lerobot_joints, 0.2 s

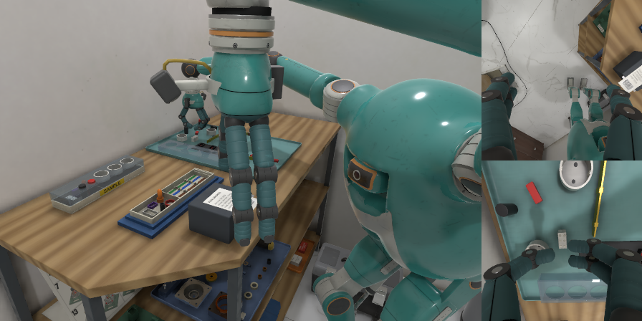R joints 102 99 -83 65 107 -84 -153, 493 -617 55, -1 0 -100, -78 63 1, 16, tips 0 -17 129, 12 16 130, -12 16 130. L joints 156 75 -102 83 -59 103 -51, 522 263 288, 0 0 -100, 0 -100 0, 126, tips 0 75 145, 12 -74 147, -12 -74 147. Torso joints 354. Base. Camera 593 555 462, -22 -88 -42, -97 23 3
{"right_j1.pos": 101.9, "right_j2.pos": 99.3, "right_j3.pos": -82.6, "right_j4.pos": 64.7, "right_j5.pos": 106.5, "right_j6.pos": -84.4, "right_j7.pos": -152.5, "right_grip.pos": 13, "right_thumb_x.pos": 0.0, "right_thumb_y.pos": -17.3, "right_thumb_z.pos": 129.4, "right_index_x.pos": 11.5, "right_index_y.pos": 15.8, "right_index_z.pos": 130.4, "right_middle_x.pos": -11.5, "right_middle_y.pos": 15.9, "right_middle_z.pos": 130.3, "left_j1.pos": 155.8, "left_j2.pos": 74.9, "left_j3.pos": -101.6, "left_j4.pos": 83.1, "left_j5.pos": -59.5, "left_j6.pos": 103.4, "left_j7.pos": -50.7, "left_grip.pos": 100, "left_thumb_x.pos": 0.0, "left_thumb_y.pos": 75.1, "left_thumb_z.pos": 145.4, "left_index_x.pos": 11.5, "left_index_y.pos": -74.1, "left_index_z.pos": 146.5, "left_middle_x.pos": -11.5, "left_middle_y.pos": -74.1, "left_middle_z.pos": 146.5, "t1.pos": 353.9, "forward.pos": 0.0, "left.pos": 0.0, "turn_left.pos": 0.0}

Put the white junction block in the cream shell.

{"right_j1.pos": 100.8, "right_j2.pos": 99.1, "right_j3.pos": -82.8, "right_j4.pos": 64.7, "right_j5.pos": 106.9, "right_j6.pos": -83.2, "right_j7.pos": -152.7, "right_grip.pos": 13, "right_thumb_x.pos": 0.0, "right_thumb_y.pos": -17.3, "right_thumb_z.pos": 129.3, "right_index_x.pos": 11.5, "right_index_y.pos": 16.3, "right_index_z.pos": 130.6, "right_middle_x.pos": -11.5, "right_middle_y.pos": 16.3, "right_middle_z.pos": 130.5, "left_j1.pos": 155.8, "left_j2.pos": 74.8, "left_j3.pos": -101.6, "left_j4.pos": 83.1, "left_j5.pos": -59.5, "left_j6.pos": 103.4, "left_j7.pos": -50.7, "left_grip.pos": 100, "left_thumb_x.pos": 0.0, "left_thumb_y.pos": 75.1, "left_thumb_z.pos": 145.4, "left_index_x.pos": 11.5, "left_index_y.pos": -74.1, "left_index_z.pos": 146.5, "left_middle_x.pos": -11.5, "left_middle_y.pos": -74.1, "left_middle_z.pos": 146.5, "t1.pos": 353.9, "forward.pos": -0.1, "left.pos": 0.1, "turn_left.pos": 0.0}
